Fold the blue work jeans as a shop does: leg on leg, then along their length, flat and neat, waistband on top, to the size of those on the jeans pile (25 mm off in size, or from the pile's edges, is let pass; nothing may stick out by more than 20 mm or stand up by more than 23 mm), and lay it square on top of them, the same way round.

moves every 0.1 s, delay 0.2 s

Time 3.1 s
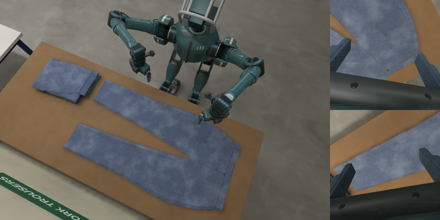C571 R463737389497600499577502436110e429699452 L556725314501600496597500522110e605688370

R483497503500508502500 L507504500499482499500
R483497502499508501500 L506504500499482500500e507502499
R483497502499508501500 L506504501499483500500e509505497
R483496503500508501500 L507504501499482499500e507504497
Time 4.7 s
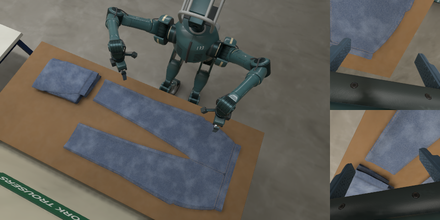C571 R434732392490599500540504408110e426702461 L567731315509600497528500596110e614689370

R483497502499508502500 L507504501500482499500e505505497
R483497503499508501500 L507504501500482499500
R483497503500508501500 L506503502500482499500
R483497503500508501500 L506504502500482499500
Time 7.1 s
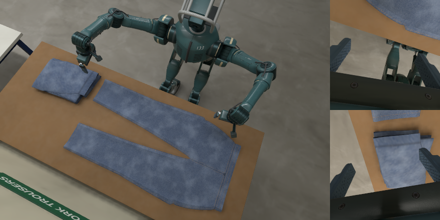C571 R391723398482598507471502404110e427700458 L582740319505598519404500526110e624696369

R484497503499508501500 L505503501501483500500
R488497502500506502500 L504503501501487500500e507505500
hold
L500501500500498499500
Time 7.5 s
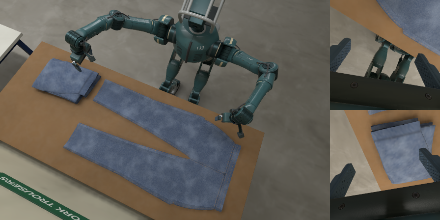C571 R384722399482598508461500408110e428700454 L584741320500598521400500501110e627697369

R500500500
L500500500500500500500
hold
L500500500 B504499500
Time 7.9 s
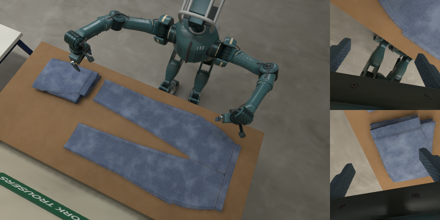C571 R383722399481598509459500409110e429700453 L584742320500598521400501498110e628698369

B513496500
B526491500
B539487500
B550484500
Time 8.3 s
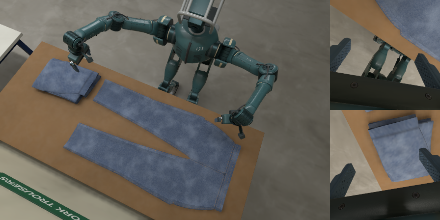C571 R381721397480598509460500409110e427700451 L582741318499598521400500498110e627698367

B556482500
B560481500
B560481500
B558481500
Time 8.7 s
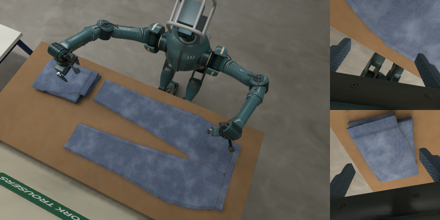C571 R366722380481598509460500409110e414700436 L567742301500598521400500498110e613698352

B551483501
B543486501
B531490500
B518494500
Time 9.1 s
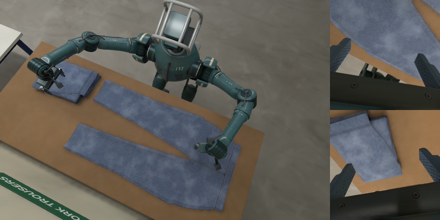C571 R350722361481598509460500408110e397700417 L551742282500598521400500498110e596698333

hold
hold
hold
hold
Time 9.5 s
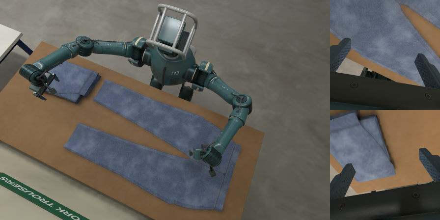C571 R345722356481598509460500408110e390700410 L546742277500598521400500498110e590698326

hold
hold
R501506492496506499460 L504503491496501501460
R501512483492512498460 L507506482492502501460
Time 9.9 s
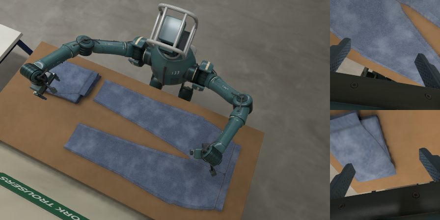C571 R345722357481598509460500408110e391700410 L546742278500598521400500498110e590698327

R501515478490515497460 L508508477491503501460
R502515478490515497466 L508508477491503501467e506511496
R501515479490514497500 L508508477490503501500
R501514479490514497500 L508508477490502502500
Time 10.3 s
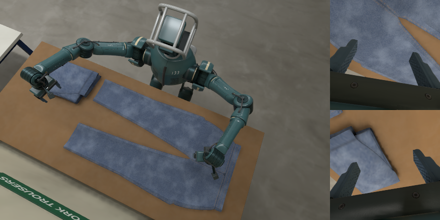C571 R346726350485599501445493417087e390702408 L549744270499599511400499501085e591700326

R501514479490515497500 L508508478490502502500e507509499
R501514478489515497500 L508507477490503501500e508513498
R501514478489514497500 L508507477490503501500
R501514479490514497500 L508507478491503501500
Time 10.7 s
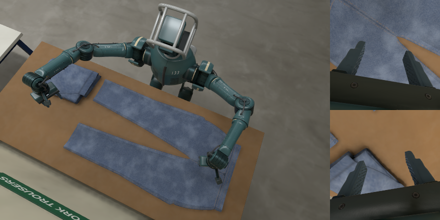C571 R347732341489599490428485432067e389705406 L552747261497600497400497505066e594704325

R501514479490514497500 L508508478491502502500
R500514478490514497500 L508508477490502502500
R500514479490515497500 L508507478490503501500
R500513479490515497500 L508506478490503501500
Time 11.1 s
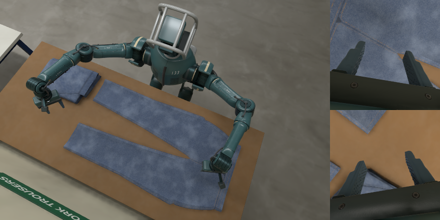C571 R347738332490597478415480452067e387709406 L556750251495598484401496509066e596708325

R500513479489514497500 L508506478490502501500
R500513478490514497500 L508507478490502502500
R500513479490514497500 L507506478490503502500
R500513479490514498500 L508507477491503501500
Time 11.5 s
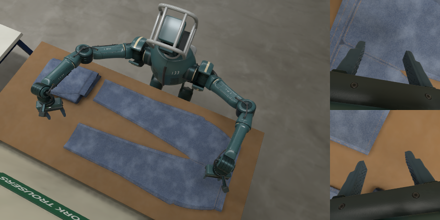C571 R347744323489593466406480474067e386712406 L559753242492595470401497514066e599711325

R500513479489515498500 L508506478491503501500
R500514479490515497500 L507506478490503502500
R500513479490514497500 L508506478490502502500
R500513479490514497500 L508506478490502501500
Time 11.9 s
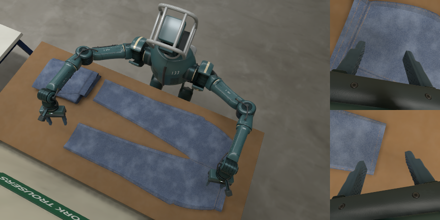C571 R347749314485588456402482498067e385715406 L563756233489590458402497519066e600714324

R499513480490514497500 L507506478490503501500
R499513480490514497500e501504495 L508506478490503501500
R499513479489515497500e502502494 L508506478490503502500
R500512479489515497500 L508506478491502502500
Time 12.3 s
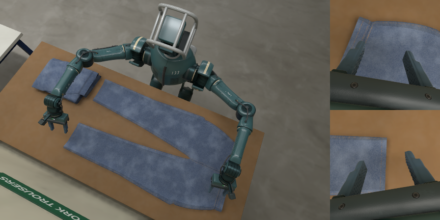C571 R347755305479583448403488521067e385718404 L566758223485583446403498523066e601718324

R500512480490514497500 L508506478491502501500
R500512481491513497500 L507505480491503501500
R499508489494509498500 L504503488494502501500
R500502496 L502501495
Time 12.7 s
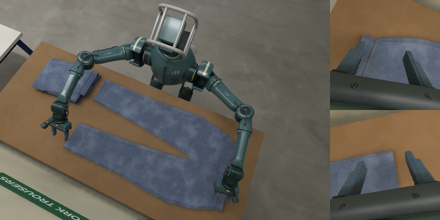C571 R347760296471576442409497542067e386720400 L570761214482575436404500527066e601722322

hold
hold
hold
R500500500
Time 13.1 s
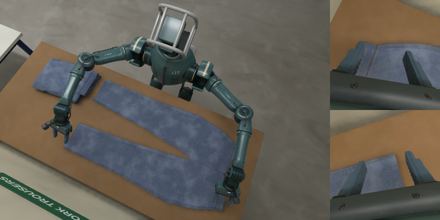C571 R347762294469574441412500547067e386721399 L570761212481572433404500528066e600723321

R500506497 L500505499
R501515493 L499515495
R503522489 L498523492
R503524488500500501500 L498524491
R503524488 L498523492
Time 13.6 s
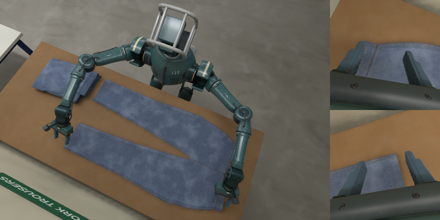C571 R347766292469574441412500547067e387722397 L570766211481572433404500528066e600724321

R502524489 L498524492
R502524488 L498524492499500500500
R502524488 L498524492
R502518491 L499518494
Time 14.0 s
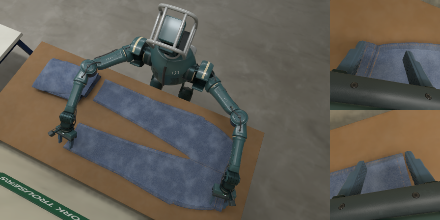C571 R348776288468574441412500547067e389727392 L569776207481572433404500528066e596729318

R501509496 L499509497
L500501499
hold
hold
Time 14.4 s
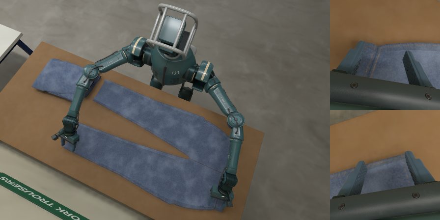C571 R349782284468574441412500547067e391731387 L569782205481572433404500528066e593733316

R500508499 L500509498
R499515498 L500517497
R499519497 L500520496
R500516498 L500516496
R500512499 L500512497
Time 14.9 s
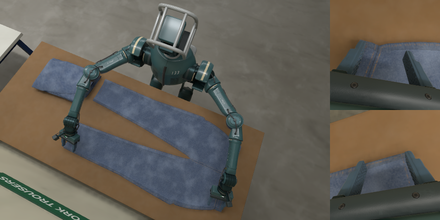C571 R349785284468574441412500547067e391733387 L569785205481572433404500528066e592735315

R500510499 L500510498
R500507498 L500509498
R500506499 L500507498
hold
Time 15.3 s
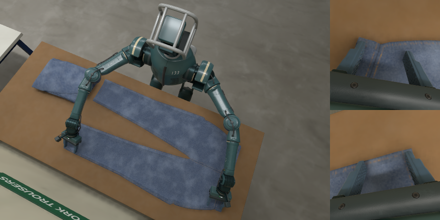C571 R349791283468574441412500547067e392736385 L569791203481572433404500528066e589738314

R500505500
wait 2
R500504500
R500503500502500500490 L500503500501500500491
R500503500501500500490
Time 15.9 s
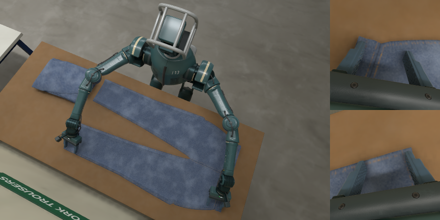C571 R349791283468573440412500547067e392737385 L569792203481571433404500528066e589739313

L499503500500500500490
hold
L499503500501500500509
hold
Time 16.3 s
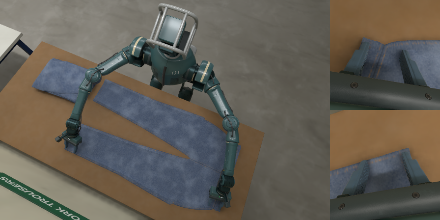C571 R349791283468574440412500547057e392737385 L569792203481571433404500527050e589739313

R499503500501500500503
hold
hold
hold
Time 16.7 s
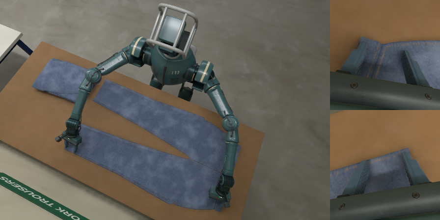C571 R349791283468574440412500547057e392737385 L569792203481572433404500527059e588739313

R499503500501500501490 L500503500500501500491
R499503500501500501490
L500503500501500501500
R499503501501500500500
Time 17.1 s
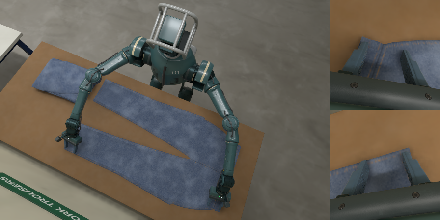C571 R349791283468574440412500547054e392737385 L569792203481571432404501528052e588739313

R499503501501500500494 L499503500501500500494
hold
hold
hold
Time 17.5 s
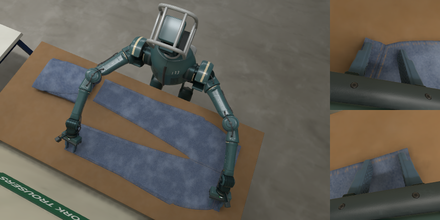C571 R349791283468574440412500547045e392737385 L569792203481571433404500528045e588740313

R500503501501500500493 L499503501500500500493
hold
hold
R499503500
R499503500501500500493 L499503500501501500493
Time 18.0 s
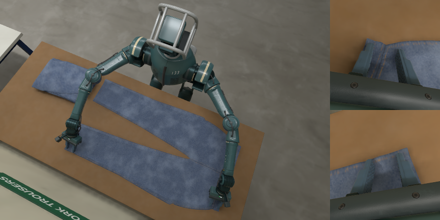C571 R349791283468574440412500547038e392737385 L569792203481571432404501527038e589739314

hold
R499503501
hold
R499503501501500500493 L499503501501500500493
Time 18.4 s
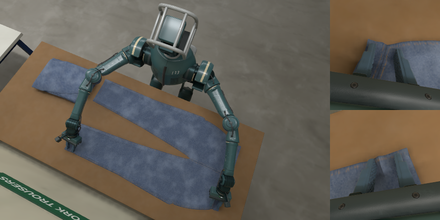C571 R349791283469574440412500547032e392737384 L570792203481571432404501528032e589740313

hold
hold
hold
R499503501501500501493 L499503500501500500493
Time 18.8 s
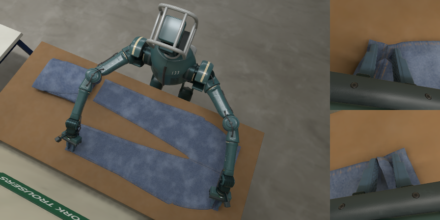C571 R349791283469574440412500547025e392737385 L569792203481571432404501528025e589739313

hold
R498503501
hold
R498503501501501500492 L500503500501500500492
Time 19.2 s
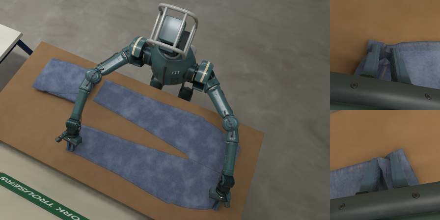C571 R349791283468574440411500546019e392737385 L569792203481571433404500528019e588740313

hold
L501503500
hold
R497503501500500500494 L501503500500500500495
hold
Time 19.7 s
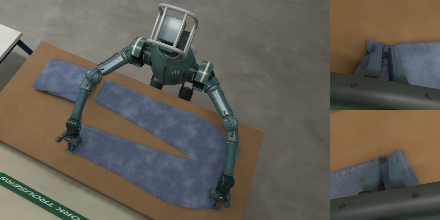C571 R349791283469574441412500547013e392737384 L569792203480572433404500528012e588740313

hold
R496503502501501501500
hold
hold
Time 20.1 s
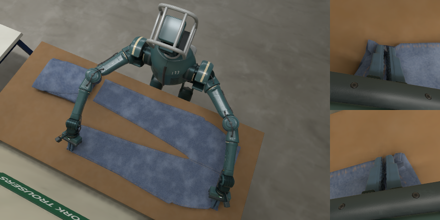C571 R350791282469574440411501546007e392737385 L569792203480571433404499528007e589740313

hold
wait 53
R499496501 L500495501500500499500
R501489500500500501500 L498487503e506487503
R503481500498500502500 L497481504498501500500e509484503
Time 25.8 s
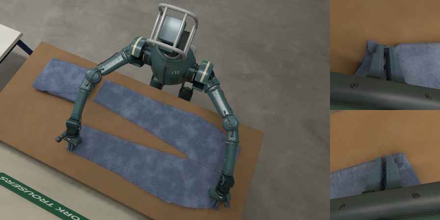C571 R350791283469574440411501546007e392737385 L568792203480571433404499528007e589740313

R505476500497500502500 L496480504497501501495
R506474501497500502500 L497481506497501501500
R508471502497499502500 L497477506497502501500
R507469506496499502500e494477515 L500476508496502501500
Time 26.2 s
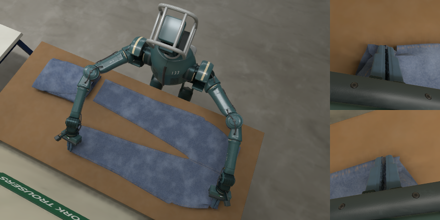C571 R352783282468572438411500546006e391732387 L567785205479569431404500529003e592734315

R506468509496499502500e493478519 L502476508496502501500
R505468512496499502500 L504476509496502502500
R506469514496499502500 L505476511497502502500
R507470515496499502500 L506477512496502501500
